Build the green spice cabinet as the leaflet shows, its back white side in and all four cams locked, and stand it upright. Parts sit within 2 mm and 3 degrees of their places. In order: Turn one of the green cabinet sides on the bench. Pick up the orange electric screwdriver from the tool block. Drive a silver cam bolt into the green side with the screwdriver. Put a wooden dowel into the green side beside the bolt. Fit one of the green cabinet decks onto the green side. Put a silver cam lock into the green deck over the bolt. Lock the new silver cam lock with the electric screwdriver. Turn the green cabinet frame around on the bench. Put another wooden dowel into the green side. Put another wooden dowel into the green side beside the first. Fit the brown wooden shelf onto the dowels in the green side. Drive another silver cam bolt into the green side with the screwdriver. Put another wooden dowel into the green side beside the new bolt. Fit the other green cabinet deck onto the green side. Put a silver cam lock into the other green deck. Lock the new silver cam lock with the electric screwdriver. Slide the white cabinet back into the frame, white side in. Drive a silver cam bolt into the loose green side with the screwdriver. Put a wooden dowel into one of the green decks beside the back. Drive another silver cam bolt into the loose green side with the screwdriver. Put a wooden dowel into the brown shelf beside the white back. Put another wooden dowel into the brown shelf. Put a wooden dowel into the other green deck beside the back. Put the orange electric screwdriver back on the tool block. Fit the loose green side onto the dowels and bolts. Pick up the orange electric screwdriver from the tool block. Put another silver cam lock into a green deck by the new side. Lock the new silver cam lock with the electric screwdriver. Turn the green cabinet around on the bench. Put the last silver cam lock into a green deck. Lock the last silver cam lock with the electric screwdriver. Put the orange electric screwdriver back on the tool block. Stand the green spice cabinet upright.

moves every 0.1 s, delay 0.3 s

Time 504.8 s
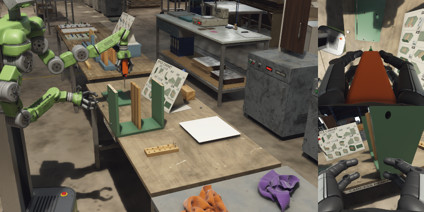C523 R403700760594527522517519403055t518465635i518535636m482536635r482464635e315691674 L437680843500600500590500544035t520524645i518474646m482475646r482526646e370641813

R513461493506512514500 L498498498
R514464494505512514500 L496500494502502499500
R514467495505512514500 L493503488504504498500
R515470495505511514500e514487521 L489508478508506497500e481518479
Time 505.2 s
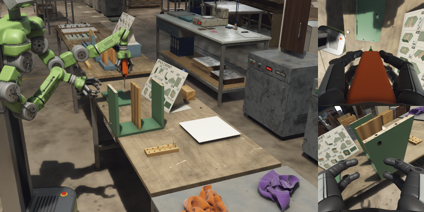C523 R408682757589545509494529404055t518465635i518535636m482536635r482464635e319686686 L437680843500600500590500544035t520524645i518474646m482475646r482526646e370641813

R517473495505511514500 L485512468512509496500
R519477497505512515500e535472536 L482513463513511496500
R520480498506512515500e537473532 L481514462513512496500
R521483499506511514500e535470524 L482515463514511495500
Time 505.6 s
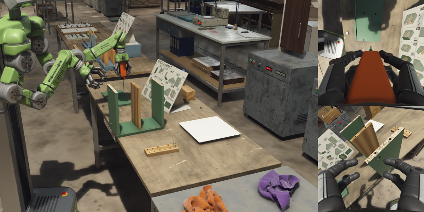C523 R415669755578563499473533410055t518465635i518535636m482536635r482464635e329677702 L434684837504600509593493537035t520524645i518474646m482475646r482526646e365646808

R523486500506511514500e533466519 L482516463514511495500e466534475
R524491501506511514500e534467516 L481516463514512496500
R525493501506511514500e532465512 L481516463513512496500e465530483
R526496502506511514500e532466510 L481516463513511495500
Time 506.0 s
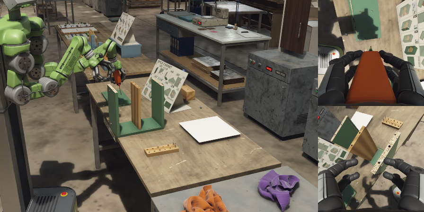C523 R424661754561579492450531419055t518465635i518535636m482536635r482464635e344663715 L427690822515595528596479517035t520524645i518474646m482475646r482526646e349661795

R527499503506511513500e535469509 L481517463514511496500
R528502503506511513500e536470507 L482516464514511496500
R529505504506511514500 L481517464513511495500
R530507505506511514500 L481517464513512495500
